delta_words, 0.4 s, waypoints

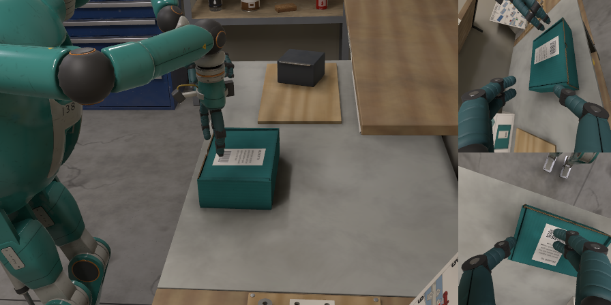R -66 651 1222, 0 100 0, -24 0 97, 60, tips 0 -39 146, 12 38 147, -12 38 147. L -66 619 1460, 50 49 -71, -65 75 7, 60, tips 0 39 145, 12 -37 147, -12 -38 147. Base. Camera 1602, -3 49 87, 100 6 0

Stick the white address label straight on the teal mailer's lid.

R left 15 up 28 near 54 tipaway 0 open 1t500499500i500501500m500500500 L down 1 tipaway 0 open 1t500500500i500500500m500500500 B500500500
